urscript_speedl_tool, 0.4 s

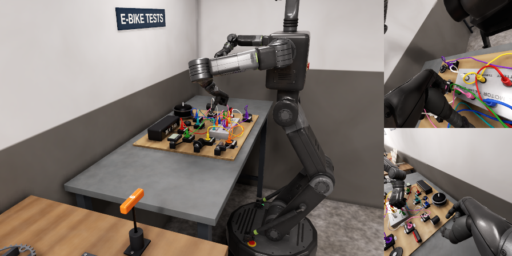R 190 307 1965, 9 82 -57, -99 0 -15, 12, tips 15 28 124, 15 66 125, 6 43 74, -10 40 66, -21 39 59. L 157 497 1611, -2 98 18, -91 6 -41, 56, tips 38 31 112, 19 -39 61, 6 -41 66, -10 -37 59, -21 -37 54. Base. Camera 1421, -1 35 94, 100 2 0

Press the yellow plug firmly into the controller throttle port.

speedl(in_tool([0.000, 0.000, 0.000, 0.00, 0.00, 0.00]), a=5) # right
rq_move(222) # right
set_thumb([0.000, 0.000, 0.000]) # right
set_index([0.000, 0.000, 0.000]) # right
set_middle([0.000, 0.000, 0.000]) # right
set_ring([0.000, 0.000, 0.000]) # right
set_little([0.000, 0.000, 0.000]) # right
speedl(in_tool([-0.012, -0.003, -0.067, -0.01, 0.04, -0.09]), a=5) # left
rq_move(165) # left
set_thumb([-0.057, -0.068, 0.030]) # left
set_index([0.007, -0.006, 0.109]) # left
set_middle([0.000, -0.005, 0.022]) # left
set_ring([0.000, -0.007, 0.018]) # left
set_little([-0.001, -0.004, 0.010]) # left
set_base([0.000, 0.000, 0.000])
